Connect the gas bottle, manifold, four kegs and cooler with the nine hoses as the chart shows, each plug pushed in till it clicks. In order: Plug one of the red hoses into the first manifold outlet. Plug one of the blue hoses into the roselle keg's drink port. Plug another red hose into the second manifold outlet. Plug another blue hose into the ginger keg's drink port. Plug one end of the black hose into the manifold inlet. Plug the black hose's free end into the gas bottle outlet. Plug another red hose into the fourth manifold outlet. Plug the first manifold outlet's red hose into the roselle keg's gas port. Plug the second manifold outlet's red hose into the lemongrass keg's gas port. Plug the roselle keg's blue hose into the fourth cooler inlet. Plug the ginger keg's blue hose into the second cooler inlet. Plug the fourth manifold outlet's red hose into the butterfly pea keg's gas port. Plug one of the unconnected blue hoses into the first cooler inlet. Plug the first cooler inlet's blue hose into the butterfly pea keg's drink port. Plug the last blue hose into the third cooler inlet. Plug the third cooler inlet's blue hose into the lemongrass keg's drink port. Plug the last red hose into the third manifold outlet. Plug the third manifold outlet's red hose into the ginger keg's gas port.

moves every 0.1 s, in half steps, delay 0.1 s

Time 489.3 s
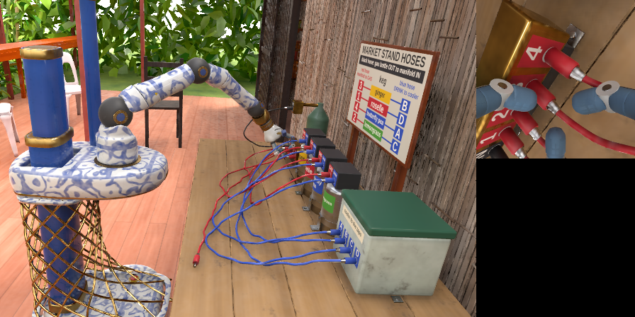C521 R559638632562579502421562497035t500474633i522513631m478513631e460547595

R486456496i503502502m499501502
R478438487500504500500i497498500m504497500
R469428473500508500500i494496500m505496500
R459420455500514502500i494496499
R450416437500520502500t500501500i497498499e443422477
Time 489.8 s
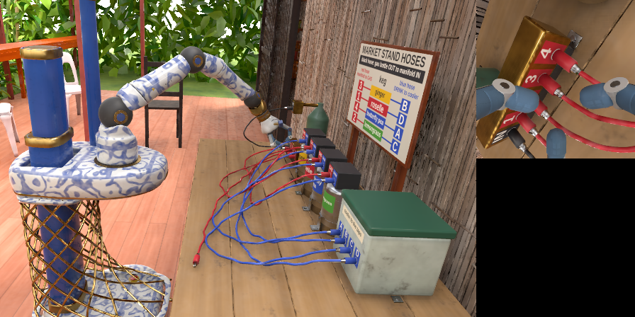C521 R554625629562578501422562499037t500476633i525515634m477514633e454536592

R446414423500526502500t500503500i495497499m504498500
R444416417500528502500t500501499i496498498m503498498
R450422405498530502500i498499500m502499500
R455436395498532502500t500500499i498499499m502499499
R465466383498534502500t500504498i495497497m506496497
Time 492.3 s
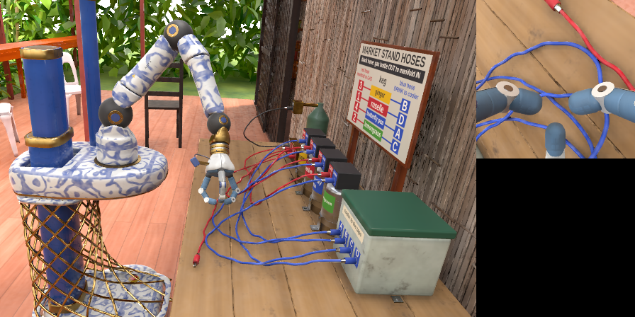C521 R486629477504579439494561579026t500479632i518510632m482510633e450518555

R458532401498522500500
R466538421498518500500
R475544441500514498500
R487544466
R494540488
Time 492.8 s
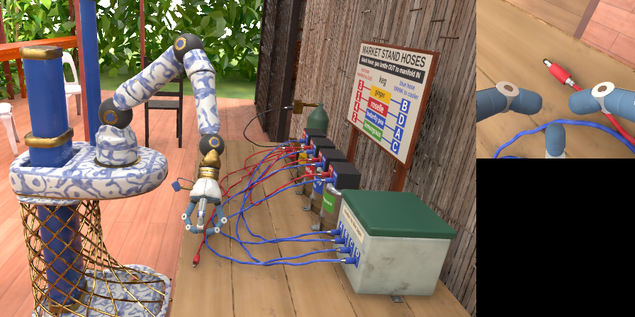C521 R476639456494579439508561579026t500479632i518510632m482510633e460528542

R500524500
hold
hold
hold
hold
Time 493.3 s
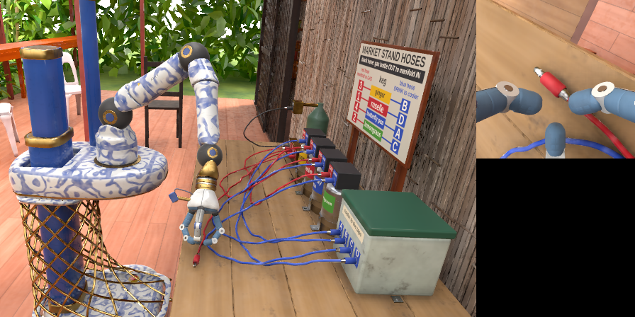C521 R476643455494579439508561579026t500479632i518510632m482510633e462531543

hold
R498506484t500501500i499500500m501500500
R495514470498500502500
R495524472
R498530482
R498528492500498500500
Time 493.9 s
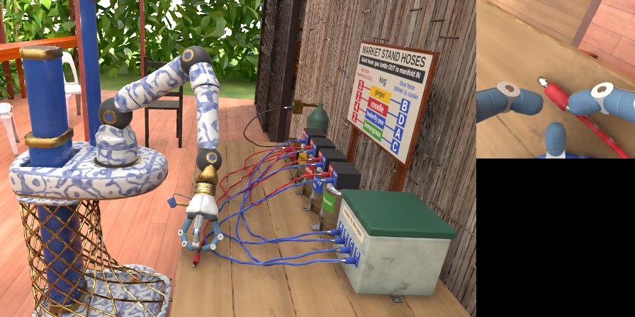C521 R475646451493579439508562578024t500480632i517510632m482510633e464534540

R498518498
R500508504
R500504508
hold
hold
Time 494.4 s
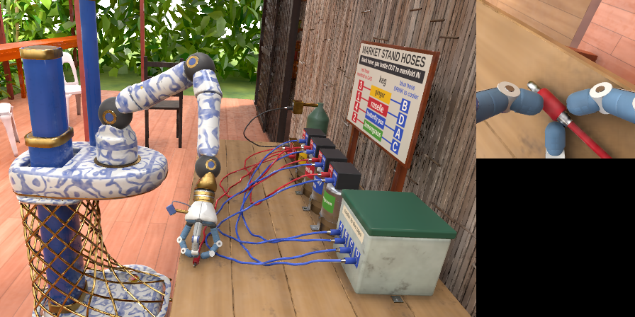C521 R475650450494579439507562578023t500480632i517509632m483509633e467538540

Rt500502500i498500501m503500500
Rt500504500i496499500m505498500
Rt500504500
Rt500504500i495499500m504498500
R502502500t500504500i496499500m504498500
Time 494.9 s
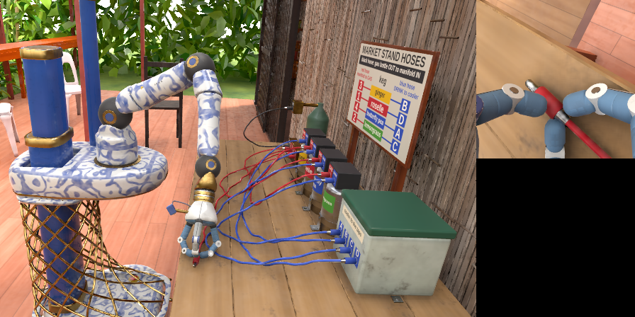C521 R475650451494579439507562578015t500484632i514507632m487507632e467538540

Rt500499500i496499500m504498500
Ri496498500m500501500
Rt500501499i497499498m503499498
Rt500504498i495498496m505498496
R500502500t500505498i495498496m506497496
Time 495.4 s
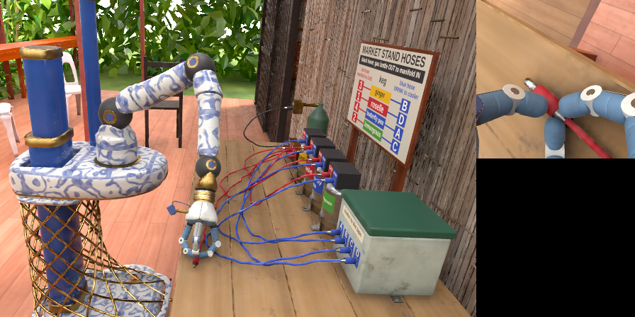C521 R475651451494579439507562578011t500484632i511506632m488506632e467539540

Rt500503499i496499497m505498497
R500504500
hold
hold
hold
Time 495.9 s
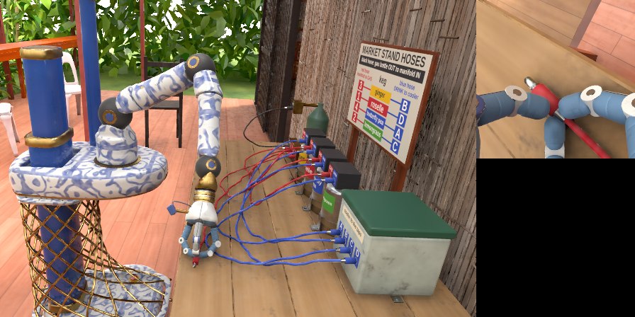C521 R475651451494579438507562578010t500486631i511505632m489505632e467539541

hold
R500490502
R500472504
R500452508i495499498m506499497
R500440514498498502500t500501500i494498497m506498496
R507432526498492502500m507498496
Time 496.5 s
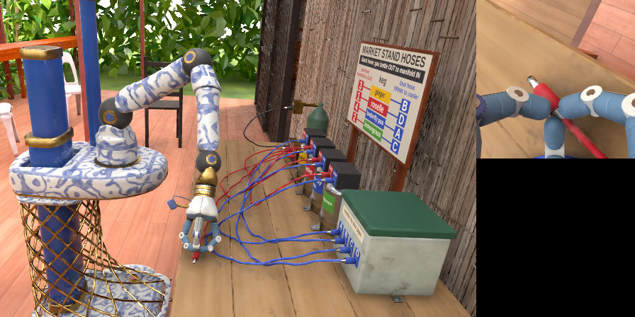C521 R475645452494579439507562578009t500487631i511505632m489505632e464534541

R515430542500482500500t500502499i493498495m508498495
R532442571500474500500i492497495
R544458599500470500500t500503499i491497494m510497494
R553468615500466502500i490497493m510497493
R555470619502464502500t500503499i490496493m511497493
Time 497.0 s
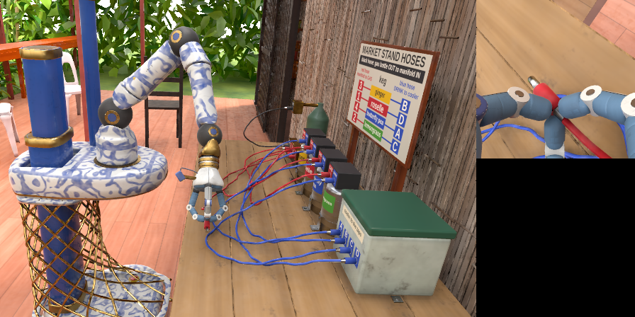C521 R481630467505578438493562578008t500488630i511505632m489505632e452520553

R555472619502462500500t500503498i489496492m512496492e452472565
R555472619500460500500i488496491m512496491e451476559
R555470621500456500500t500506497i488495492m511494492e447474543
R553470619502456500500
R553470619502456500500
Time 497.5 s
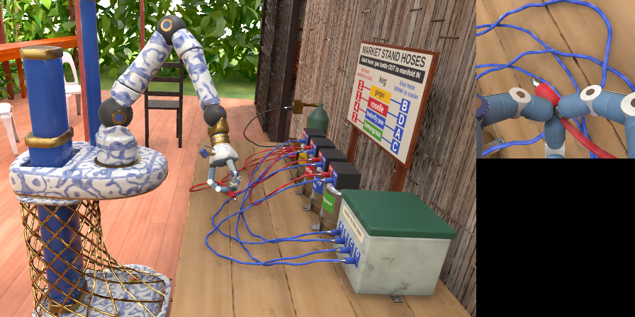C521 R497622499526578444465562570007t500489630i511505632m490505632e439512569

R555472617500456500500i488495492m512495492
R555470617500456500500
R555470617502456500500
R553470617502454500500
R555470617502454500500
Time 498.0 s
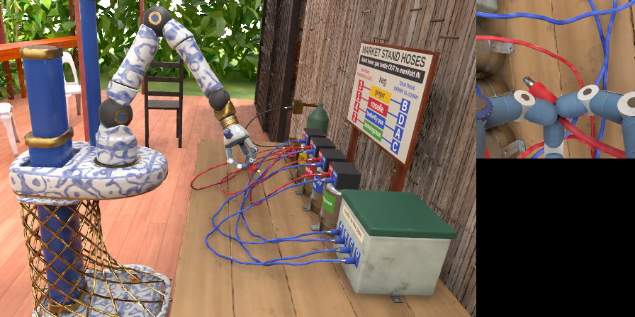C521 R512614530546579459440561551003t500492628i510503633m490504633e428506570

R555470617502456498500
R555470615502458498500
R557470615502458500500
R557470615502460500500
R557470615502462500500
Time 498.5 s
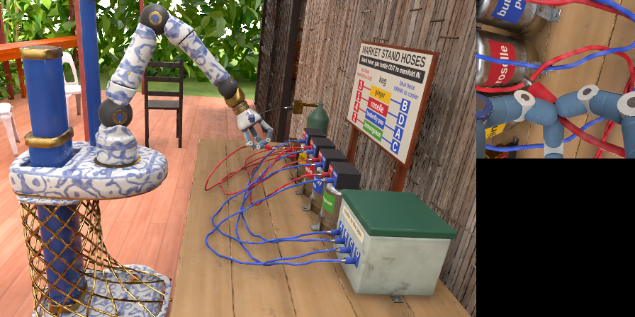C521 R527606562558579480424561523003t500492628i510503633m490504633e428506567

R555472611502464500500
R557480601502470498500
R556492585502474498500
R556508561502482500500
R553520535502490500500
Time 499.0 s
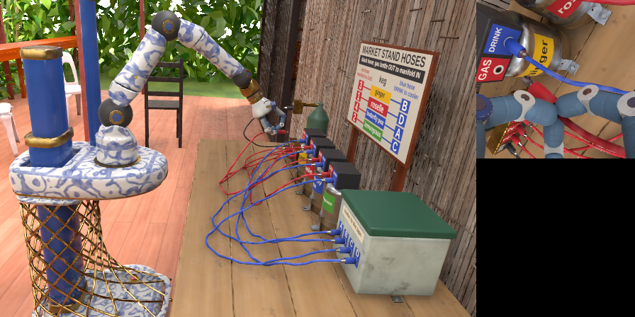C521 R542600590561579498421561500003t500493628i510503633m490504633e437510567

R542526515
R532524503
R518512498
hold
R500500498
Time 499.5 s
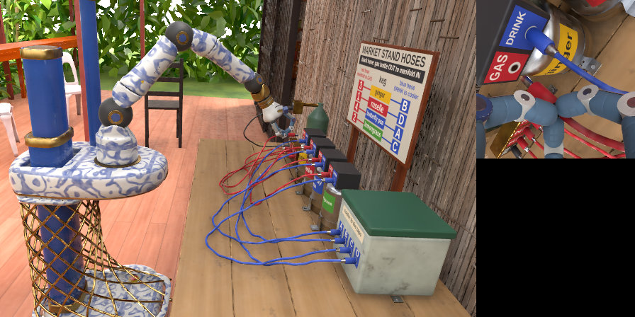C521 R552605595561579502421561497003t500493628i510503633m490504633e447517568

hold
hold
R508504502
R518506504
R522506503
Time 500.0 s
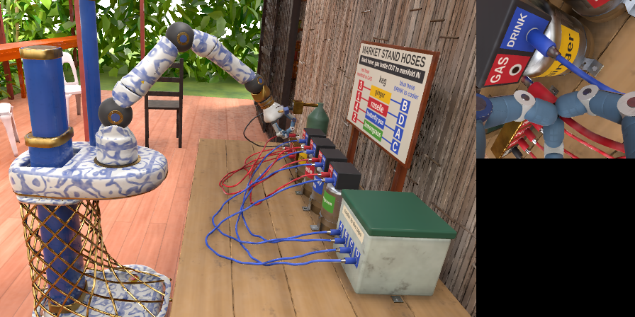C521 R554606596561579502421561497003t500493628i510503633m490504633e448518568

R518504504e516512494
R512504504e514510492
R510504504e512508494
R508506504
R508506502
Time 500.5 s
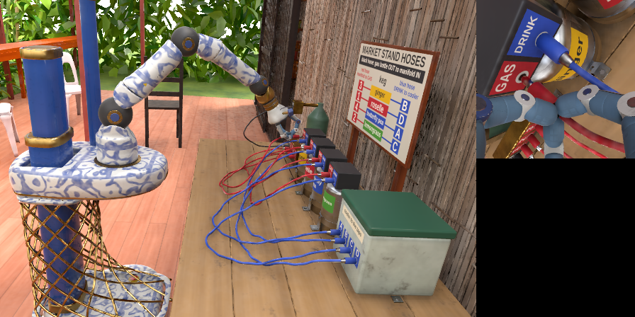C521 R557608597561579502421561497003t500493628i510503633m490504633e452521567

R506504504
R504502504
R504502502
R504502502
hold
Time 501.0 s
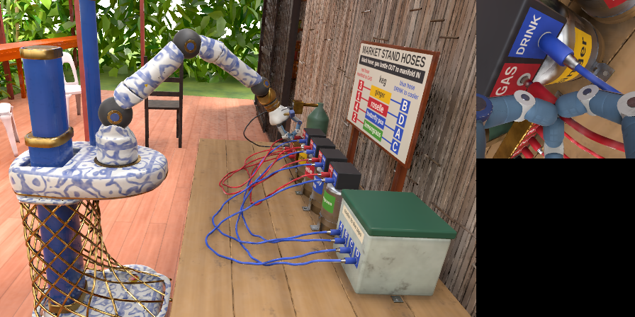C521 R559609597561579502421561497003t500493628i510503633m490504633e453522568

hold
hold
R506498500
R512498502
R516498502
R518498500
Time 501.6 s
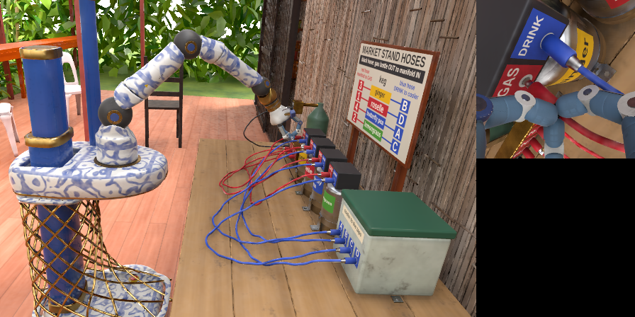C521 R560608598561579502421561497003t500493627i510504633m490504633e455524568

R520500500
R520500500
R522500497t500502501i487494491m512493491
R524500497
R522500497
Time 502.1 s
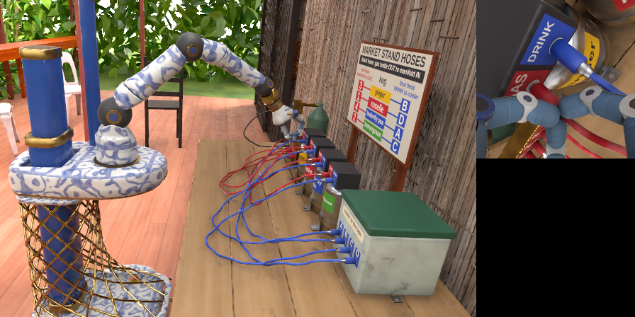C521 R562608598561580502421561497003t500494627i510506633m490506632e456525567

R518500498500500498500m513492491
Rm513491491
hold
hold
R508502496t500498501i489492492m511492492
R498502496t500491503i497497496m503497496
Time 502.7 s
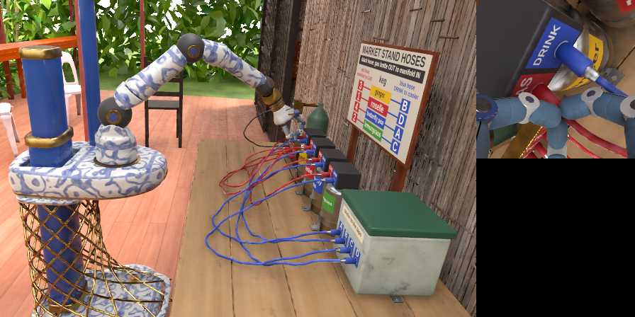C521 R563608598561579502421561497003t500496627i510507633m490507633e457526567

R496502496t500483505i507503499m493503499
R496500496t500482506i511507500m490506500
R494500496t500484506i512508501m489507501
R494500498t500490503i510507501m493504501
R494500498t500492502i509506501m497502500
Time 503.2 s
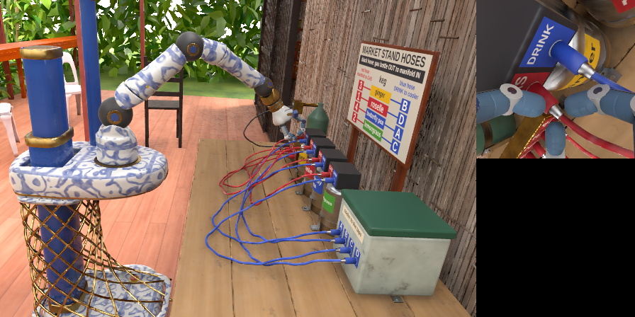C521 R562608598561579502421561497024t500480632i517509631m482510632e455524567

R494498498t500494501
R492494498i506504502
R490488498t500498499i507504502m498501500
R488472498t500495499i511506501m493504500
R482458498t500493504i517509507m489506507
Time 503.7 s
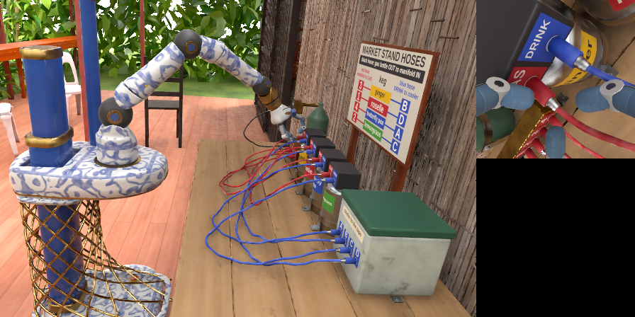C521 R560607598561579502421561497038t500471634i524514632m478512632e454523567

R462452499t500492507i509505507m490506507
R440454498i502501506
R416468496t500497503i496498502
R398486497
R388502499t500499500
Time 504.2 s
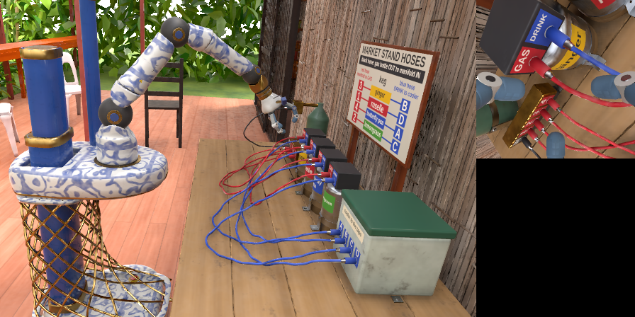C521 R547596597562579502421562497061t500463640i535520640m467519639e442513565

R386512497t500500499
R390522497
R394530497
R402534496
R414534498
